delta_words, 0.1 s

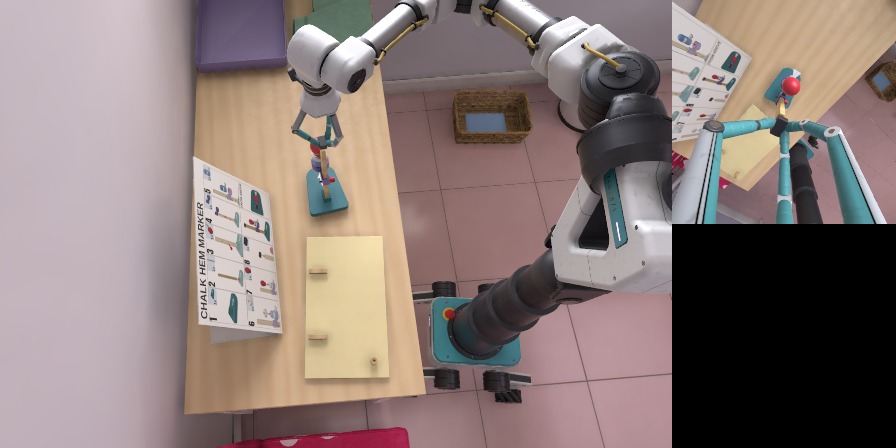R -39 972 603, 4 100 -1, 97 -3 25, 6, tips 0 -20 197, 3 3 199, -3 2 199. Camera 2063, -2 93 37, 100 2 0

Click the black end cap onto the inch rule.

R left 1 down 6 away 1 tipnear 2 tipright 1 open 67t500538483i449470461m551470461
